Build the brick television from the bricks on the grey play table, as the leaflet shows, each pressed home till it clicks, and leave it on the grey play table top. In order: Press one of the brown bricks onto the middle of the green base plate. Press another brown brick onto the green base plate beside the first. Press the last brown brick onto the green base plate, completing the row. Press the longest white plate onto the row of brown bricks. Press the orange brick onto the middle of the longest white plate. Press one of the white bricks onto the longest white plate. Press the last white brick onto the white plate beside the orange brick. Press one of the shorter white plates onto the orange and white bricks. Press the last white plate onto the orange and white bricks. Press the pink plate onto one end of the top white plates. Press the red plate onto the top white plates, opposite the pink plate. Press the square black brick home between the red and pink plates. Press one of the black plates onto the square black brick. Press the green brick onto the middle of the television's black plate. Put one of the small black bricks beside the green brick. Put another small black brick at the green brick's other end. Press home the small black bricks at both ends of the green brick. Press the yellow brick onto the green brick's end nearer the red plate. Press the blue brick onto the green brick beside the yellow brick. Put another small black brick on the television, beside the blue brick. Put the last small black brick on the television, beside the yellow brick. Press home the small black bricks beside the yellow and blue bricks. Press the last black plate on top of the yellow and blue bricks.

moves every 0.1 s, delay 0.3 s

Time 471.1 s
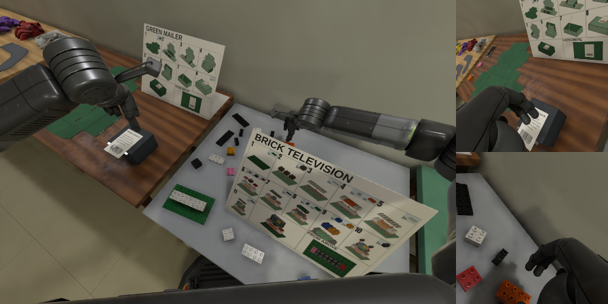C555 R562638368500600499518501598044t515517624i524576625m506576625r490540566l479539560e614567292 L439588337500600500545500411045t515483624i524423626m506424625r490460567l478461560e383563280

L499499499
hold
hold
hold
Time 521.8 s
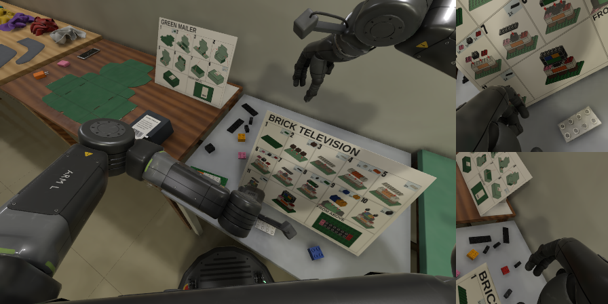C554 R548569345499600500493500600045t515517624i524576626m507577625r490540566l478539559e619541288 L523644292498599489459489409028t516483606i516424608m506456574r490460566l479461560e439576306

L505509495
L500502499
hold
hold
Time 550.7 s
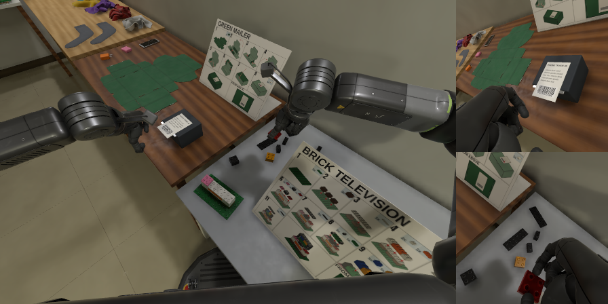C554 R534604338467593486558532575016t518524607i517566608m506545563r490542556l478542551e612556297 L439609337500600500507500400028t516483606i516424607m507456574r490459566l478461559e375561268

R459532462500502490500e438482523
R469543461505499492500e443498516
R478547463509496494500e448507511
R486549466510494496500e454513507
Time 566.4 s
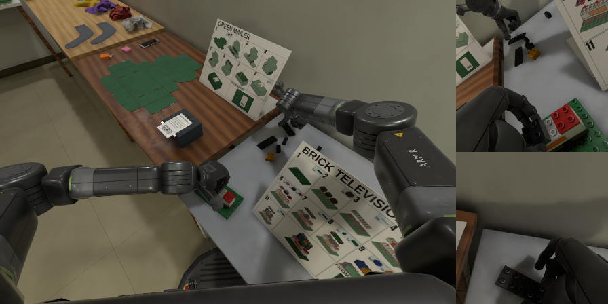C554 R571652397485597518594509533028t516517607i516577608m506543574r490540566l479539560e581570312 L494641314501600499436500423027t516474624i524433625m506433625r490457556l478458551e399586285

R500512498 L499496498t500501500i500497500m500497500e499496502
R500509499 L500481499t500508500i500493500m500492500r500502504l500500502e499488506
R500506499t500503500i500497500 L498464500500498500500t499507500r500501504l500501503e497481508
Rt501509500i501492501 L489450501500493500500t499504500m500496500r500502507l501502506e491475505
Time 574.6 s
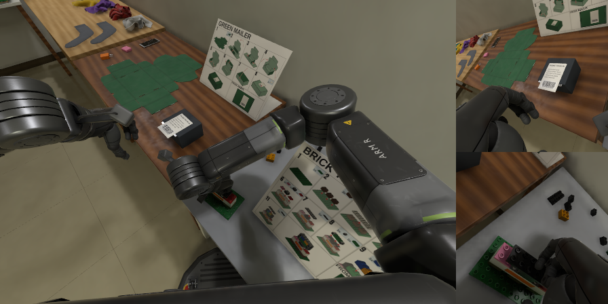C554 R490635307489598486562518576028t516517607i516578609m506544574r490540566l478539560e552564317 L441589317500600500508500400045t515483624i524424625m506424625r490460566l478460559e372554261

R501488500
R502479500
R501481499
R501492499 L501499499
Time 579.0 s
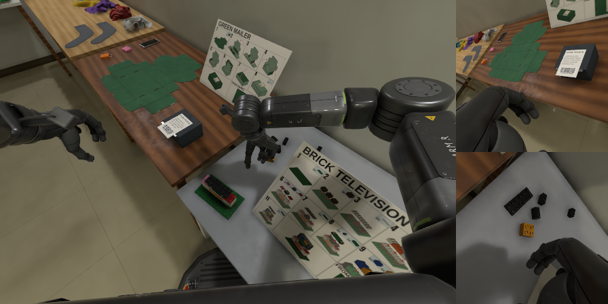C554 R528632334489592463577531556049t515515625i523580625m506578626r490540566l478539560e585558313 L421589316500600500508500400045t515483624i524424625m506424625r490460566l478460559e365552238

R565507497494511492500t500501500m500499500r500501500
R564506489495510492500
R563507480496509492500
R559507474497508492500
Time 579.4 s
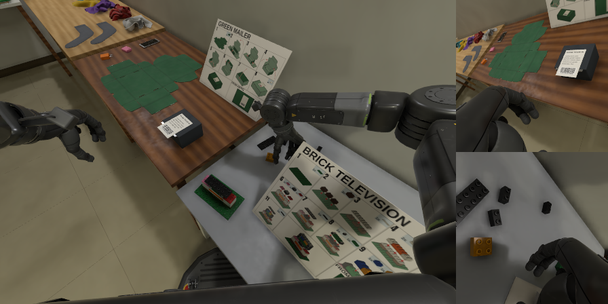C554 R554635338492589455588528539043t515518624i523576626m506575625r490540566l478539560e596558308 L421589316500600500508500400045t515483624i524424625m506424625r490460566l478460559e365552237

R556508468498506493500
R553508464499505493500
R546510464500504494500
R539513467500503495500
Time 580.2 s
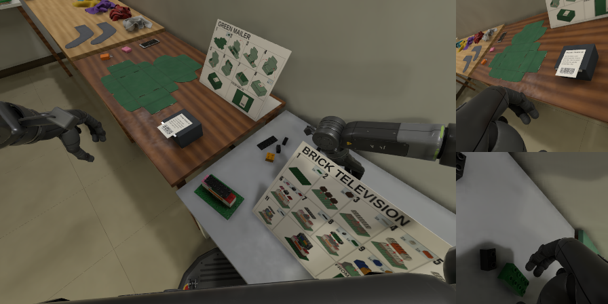C554 R597643316499587451597513521044t515517625i523576626m506576626r490541566l478539560e621558288 L421589316500600500508500400045t515483624i524424625m506424625r490460566l478460559e365552238

hold
hold
hold
hold
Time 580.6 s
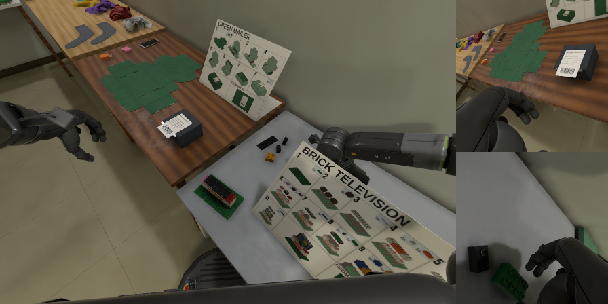C554 R600647312500587451597511521044t515517625i523576626m506576626r490541566l478539560e623560284 L421589316500600500508500400045t515483624i524424625m506424625r490460566l478460559e365552238

hold
R499500501 L500500501
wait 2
R500499500
hold
R500500500
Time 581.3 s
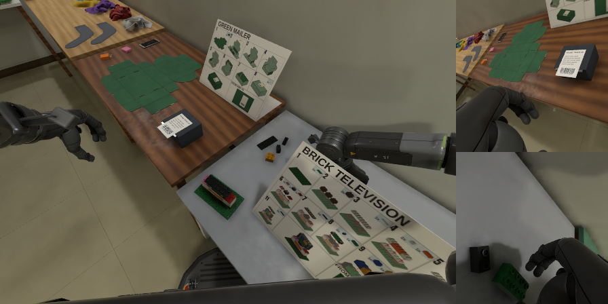C554 R600647313500587451597511521044t515517625i523576626m506576626r490541566l478539560e623560285 L421589316500600500508500400045t515483624i524424625m506424625r490460566l478460559e365552238

R501508499
R501516499500501500500
R501520499
R500517500t500503500i500497500m500497500
R500510500t500509500i500491500m500491500
R499505499t500512500i501489500m500487500
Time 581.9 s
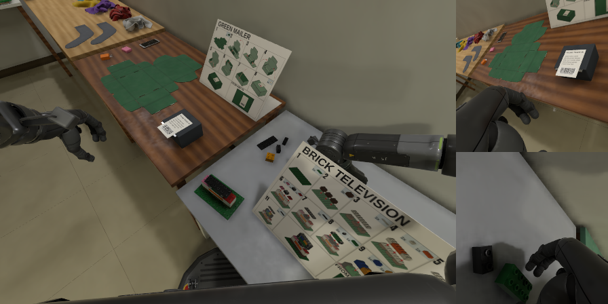C554 R600650313500587451597511520044t515517625i523576626m506576626r490541566l478539560e622561286 L421589316500600500508500400045t515483624i524424625m506424625r490460566l478460559e365552238

Rt500512500i501488500m500489500
Rt500505498i501498499m500497498
Rt501517494i500496498m500492495r500500498l501500498
Rt503528490i500490497m500487494r500500497
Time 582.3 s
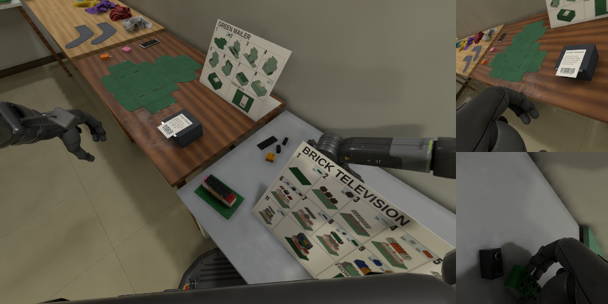C554 R601654313501587451598510520030t515524625i522571626m506568626r490541566l478539560e621563287 L421589316500600500508500400045t515483624i524424625m506424625r490460566l478460559e365552238

Rt503530489i500487497m500484494r500500497l501500497
Ri499486496m499483493r500500497
Rr500500497l501500497
R499500499r500500497
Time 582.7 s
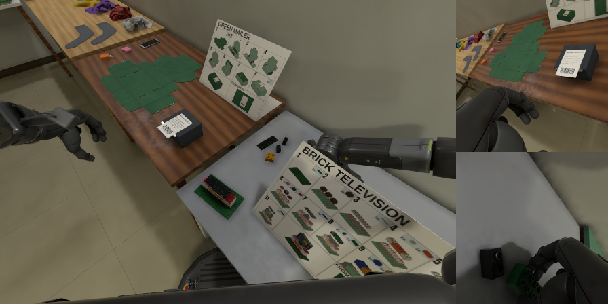C554 R601654313501587451598510520026t516527624i522569625m506568625r490541564l479539558e621563287 L421589316500600500508500400045t515483624i524424625m506424625r490460566l478460559e365552238

R499485499r500500497l500500498e504491497
R498467500499500502500i500487497r500501497l500500498e508484493 L500499500
R491451508498501503500t501521493i500490498m500487495l500501498e506478496
R482448516497502505500r500501498l500501498
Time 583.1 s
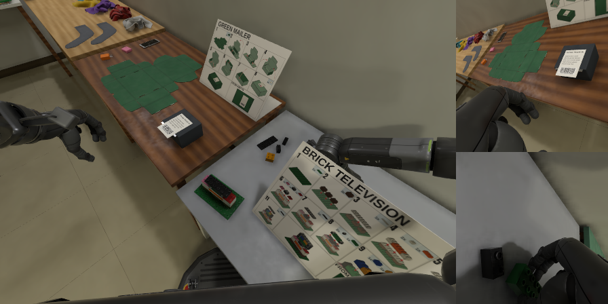C554 R600654313501587451597510520026t516527624i522569625m505568625r490540561l479539555e621563287 L421589316500600500508500400045t515483624i524424625m506424625r490460566l478460559e365552238

R468457527495504507500t501524492i499489498m500486495r500501498
R457471533494506509500t501527490i499487497m500484494l500501499
R447483535494506509500t501529489m500483493r499501499e464494539
R443490532495504508500i499487496r499501499l500501499e458493539
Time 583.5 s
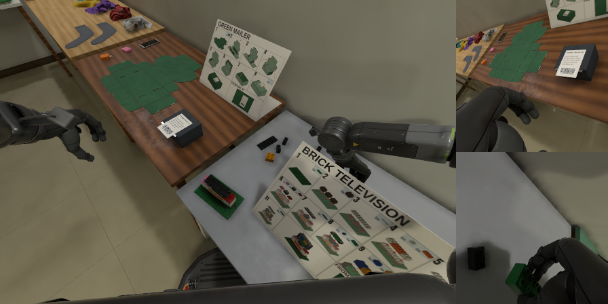C554 R596638316497586449597515519026t516527624i523569625m506568625r490541558l479540552e623556286 L421589316500600500508500400045t515483624i524424625m506424625r490460566l478460559e365552238

R439493526496501506500l500501499e457499535
R437493520498498505500e458506529
R435496512500494503500e455508527
R434494508501491502500t502526491i499489497m498485494r500501500
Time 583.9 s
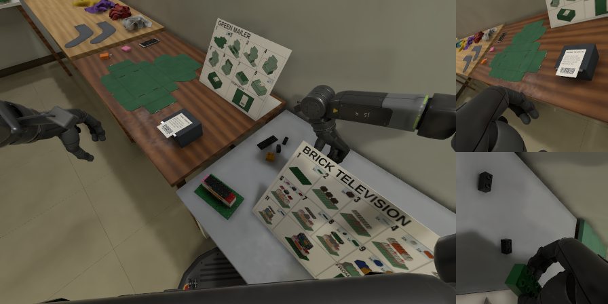C555 R576629328483581443596527510026t515527624i523568625m507568625r490542556l478541551e610553299 L421589316500600500508500400045t515483624i524424625m506424625r490460566l478460559e365552238

R432496500502489500500t502520494i499492498m499487495
R432497494503487499500
R433498488504484497500
R435498482505481496500
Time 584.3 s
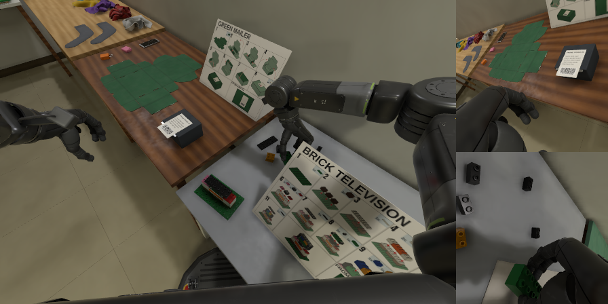C554 R550627335483579441593532516026t515527624i524568625m507568625r490543556l478542551e592555311 L421589316500600500508500400045t515483624i524424625m506424625r490460566l478460559e365552238

R436500476506479495500
R438500471507478495500
R444502469507479495500
R453503470506481496500
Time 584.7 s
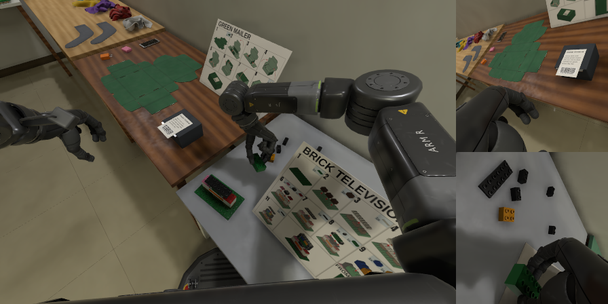C554 R524627331499582443589527537026t516527624i523568625m507568625r490543556l478542551e570556317 L421589316500600500508500400045t515483624i524424625m506424625r490460566l478460559e365552238

R463506474505484497500e459514493
R474507480504488498500e471521493
R486506488503493499500e484516495
Re493507498
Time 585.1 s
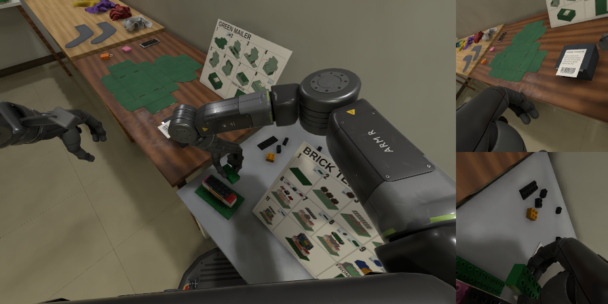C554 R502628320521586454575516564026t516527624i523568625m507568625r490543556l478542551e547557317 L421589316500600500508500400045t515483624i524424625m506424625r490460566l478460559e366552238

hold
hold
hold
hold
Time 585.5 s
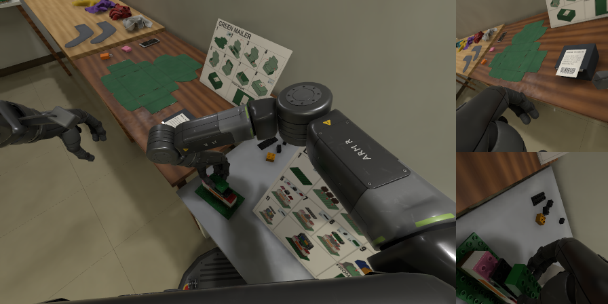C554 R494630314528587460567511573026t516527624i523568625m507568625r490543556l478542551e539562315 L421589316500600500508500400045t515483624i524424625m506424625r490460566l478460559e366552238

hold
R502499499
hold
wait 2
R500501499502497498500t503521494
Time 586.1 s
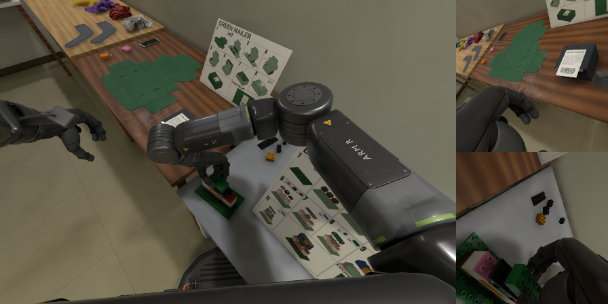C554 R495630314528587460568512573026t516527624i523568625m507568625r490543556l478542551e539562315 L421588316500600500508500400045t515483624i524424625m506424625r490460566l478460559e366552238

R500502498503494497500
R500503497503495498500
R501502498
R501502499
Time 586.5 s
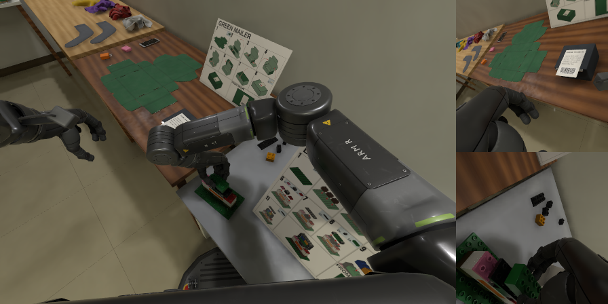C554 R495630314530587462566509575026t517527624i523568625m507568625r490543556l478542551e539562315 L421588316500600500508500400045t515483624i524424625m506424625r490460566l478460559e365552238

R501502500
R501502500e500506499
R501502499
R501502499t501522493i499491498
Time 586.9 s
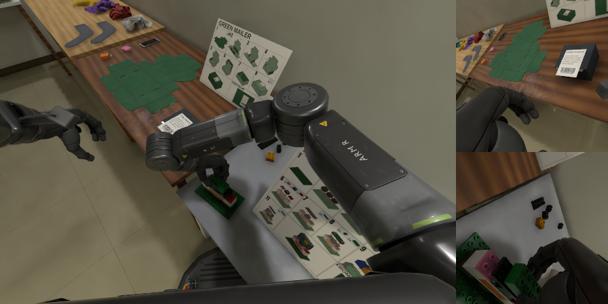C554 R495631314532588465564507577026t517527624i523568625m507567625r490543556l478542551e538562315 L421589316500600500508500400045t515483624i524424625m506424625r490460566l478460559e366552238

Rt502525491i499489497m498486494
Rt502528490i498488496m498484493
Rt503529489i498487496m499483493
hold
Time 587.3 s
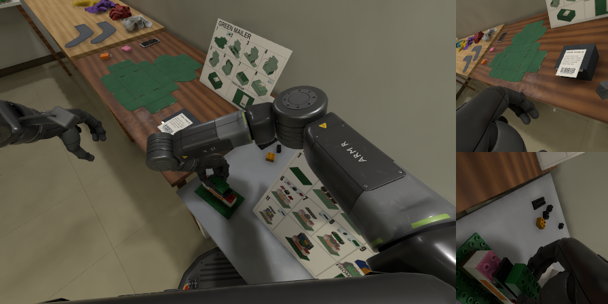C554 R495632314532588465564507577026t516527624i523568625m507568625r490543556l478542551e538564315 L421589316500600500508500400045t515483624i524424625m506424625r490460566l478460559e365552238

R502500499
R501498499
R501497499500499500500
R501497499500497500500t502525491i499489497m499485494
Rt500520494i500491498m499488495
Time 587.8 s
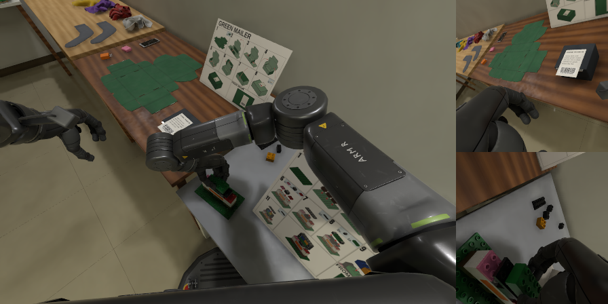C554 R495632314532588465564507577026t516527624i523568625m506567625r490543556l478542551e538564315 L421589316500600500508500400045t515483624i524424625m506424625r490460566l478460559e366552238

R501500499
R501502499
R501503500
R501502500
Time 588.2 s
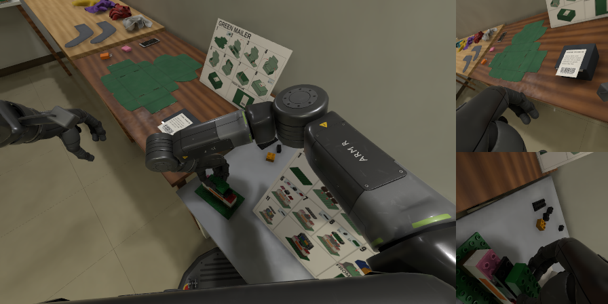C554 R495631314533588466562507578026t517527624i523569625m506567625r490543556l478542551e538563315 L421589316500600500508500400045t515483624i524424625m506424625r490460566l478460559e366552238

hold
Rt501524493i499490498m500487495
Rt502527491i499489497m500485494
Rt502529489i499487496m500484493
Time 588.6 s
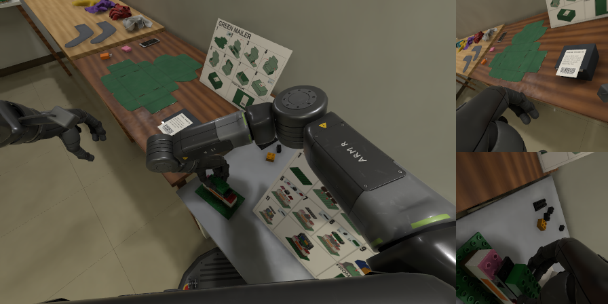C554 R495632314533588465562507578026t516527624i523568625m506567625r490543556l478542551e538563315 L421588316500600500508500400045t515483624i524424625m506424625r490460566l478460559e366552238

R501501499
R500504499e499507498
R500507499e500510498
R500509499499499501500e500511498
R500512499e501511498
R500514498m499485495e501512497
R500515498499500501500e500512497
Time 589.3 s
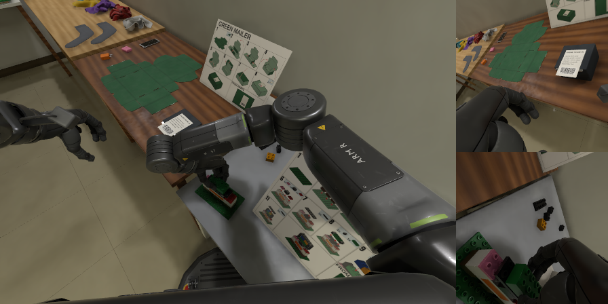C554 R494633314533588466562507578026t515527624i523568625m507567625r490543556l478542551e538565315 L421589316500600500508500400045t515483624i524424625m506424625r490460566l478460559e365552238

Re500510498
hold
hold
hold
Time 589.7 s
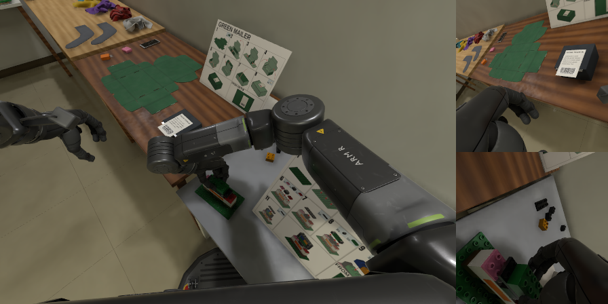C554 R494635315533588465562508578025t514527623i523568624m505567624r490543556l478542551e538568314 L421589316500600500508500400045t515483624i524424625m506424625r490460566l478460559e365552239

hold
R501505498t503515496i500493499m500492498
R501500499500500500500t499500500i500499500m500499500e497495500
R502500499t500499500i500501500m500501500e497492501
Rt500499500i500502500m500501500e497496500
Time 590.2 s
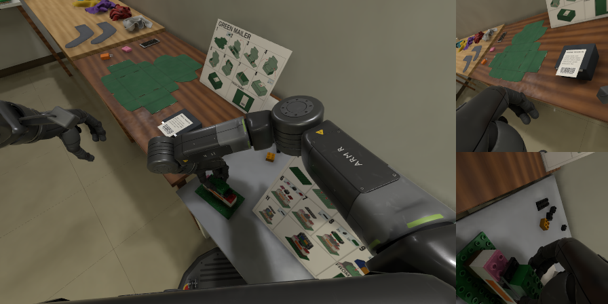C554 R494635315533588465562508578026t512527623i523568624m505567625r490543556l478542551e538568314 L421589316500600500508500400045t515483624i524424625m506424625r490460566l478460559e365552239

R501500499t500499500i500502500m500502500
R501496499t500498500i500503500m500502500
R501486500t501493500i500506500m500507500r500498503l500499503e499487502
R501473500t502494500m501506500r500499503e498475504
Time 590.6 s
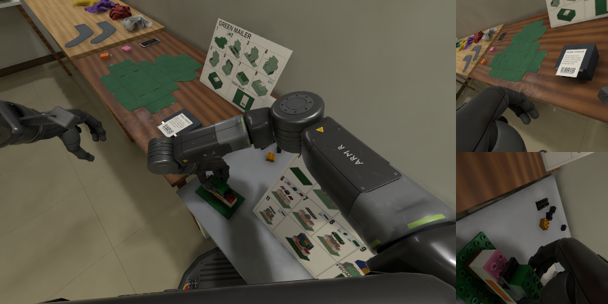C554 R495635314534587465562508578030t512524624i523570625m505569625r490543556l478542551e538566314 L421589316500600500508500400045t515483624i524424625m506424625r490460566l478460559e366552238

R501468500i500503500r500498506l501498506e499470504
R501472499r500500504l501499503e498474502
R501483499r500500502
Rr500500502l500500502
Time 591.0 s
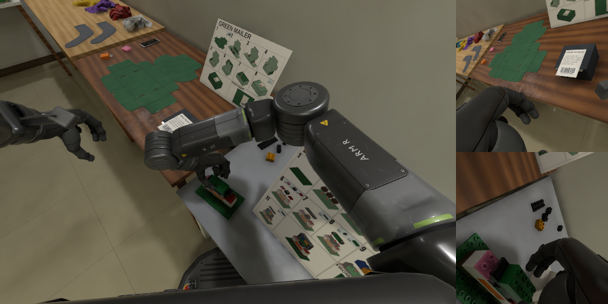C554 R494628314533588465562508578042t514518624i523576625m506576625r490542559l478541553e538561315 L421589316500600500508500400045t515483624i524424625m506424625r490460566l478460559e365552238

R501499499
Rt501500500r500500502
Rr500500502l501500502
Rt501499501i500502501
Rt500493502i499509502m499491497
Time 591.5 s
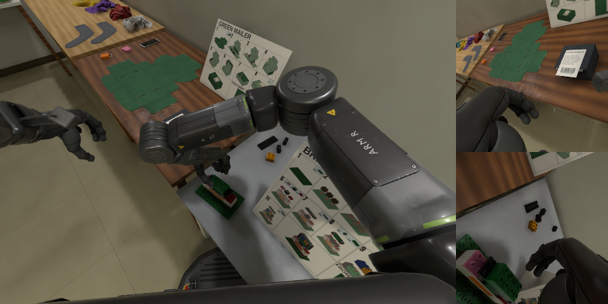C554 R494623314533588465562508578043t514518624i523576625m506576625r490541564l478540558e538555315 L421589316500600500508500400045t515483624i524424625m506424625r490460566l478460559e366552238

Rt500483502i496516502m499475480
Rt501478500i495523499m500469460r500499501
Rt500479497i494519496m500481461
Rt500487497m501493476
Ri497504498m501499489
